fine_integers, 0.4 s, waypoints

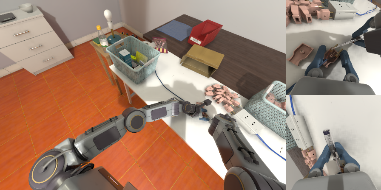R 536 -256 27, 36 -42 -83, -78 34 -52, 4. L 566 -170 15, 41 -78 -47, -89 -46 0, 38. Base. Camera 216 37 559, 42 28 -87, 55 -83 0
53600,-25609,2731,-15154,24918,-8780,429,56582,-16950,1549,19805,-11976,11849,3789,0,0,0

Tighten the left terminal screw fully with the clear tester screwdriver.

51354,-23857,2725,-11513,27748,-9128,0,56762,-16818,1426,19935,-11886,11919,3023,2,-8,-1
